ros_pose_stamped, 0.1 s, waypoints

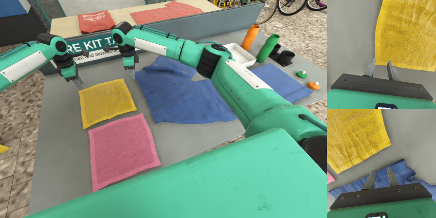R 708 -49 68, -1 -1 -100, 98 -20 -1, 34. L 727 216 59, -1 -1 -100, -100 -7 1, 35. Base. Camera 126 -22 549, 55 -18 -82, -32 -95 0
right_pose: {position: {x: 0.7084, y: -0.0491, z: 0.0681}, orientation: {x: 0.774, y: 0.633, z: -0.007, w: 0.002}}
right_gripper: {position: 0.0344}
left_pose: {position: {x: 0.7269, y: 0.2158, z: 0.0593}, orientation: {x: 0.732, y: -0.681, z: -0.001, w: 0.007}}
left_gripper: {position: 0.0347}
base: {forward: 0.0000, left: 0.0000, turn_left: 0.000}

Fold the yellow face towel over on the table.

right_pose: {position: {x: 0.7257, y: -0.0101, z: 0.0639}, orientation: {x: 0.738, y: 0.674, z: -0.003, w: 0.005}}
left_pose: {position: {x: 0.7253, y: 0.2213, z: 0.0577}, orientation: {x: 0.733, y: -0.680, z: -0.001, w: 0.008}}
base: {forward: 0.0000, left: -0.0002, turn_left: 0.000}
